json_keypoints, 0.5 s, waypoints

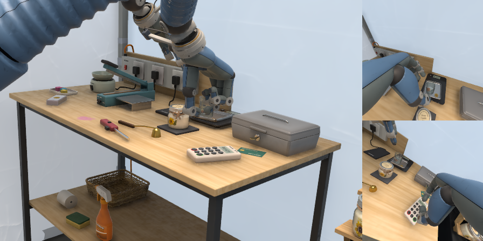R 747 -201 133, 0 0 -100, 100 -6 0, 7, tips 29 51 176, 32 99 179, 11 70 120, -18 65 106. L 960 87 229, 33 -40 -86, -80 -60 -2, 76, tips 26 -24 198, 42 -125 200, 11 -126 200, -18 -65 106. Camera -173 -1029 459, 68 68 -27, 72 -70 5
{"right": {"points": [747.1, -201.1, 253.5, 733.6, -199.8, 133.5, 760.7, -201.6, 133.5], "thumb": [29.3, 51.0, 176.1], "index": [31.8, 98.7, 178.8], "middle": [11.1, 69.6, 119.6], "ring": [-18.3, 64.8, 106.5]}, "left": {"points": [920.9, 134.4, 332.1, 921.6, 57.8, 228.1, 998.1, 115.3, 230.4], "thumb": [26.1, -23.7, 198.1], "index": [42.0, -125.0, 199.6], "middle": [11.5, -125.6, 200.0], "ring": [-18.3, -64.7, 106.0]}}

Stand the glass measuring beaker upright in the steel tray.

{"right": {"points": [747.2, -201.3, 253.2, 734.0, -200.0, 133.2, 761.4, -201.7, 133.3], "thumb": [29.3, 51.1, 176.1], "index": [31.6, 99.2, 178.7], "middle": [11.1, 69.8, 119.1], "ring": [-18.3, 64.8, 106.0]}, "left": {"points": [878.1, 142.5, 314.9, 875.5, 66.0, 210.8, 952.4, 122.8, 211.1], "thumb": [25.9, -23.8, 198.1], "middle": [11.4, -126.3, 199.9], "ring": [-18.4, -64.9, 105.8]}}
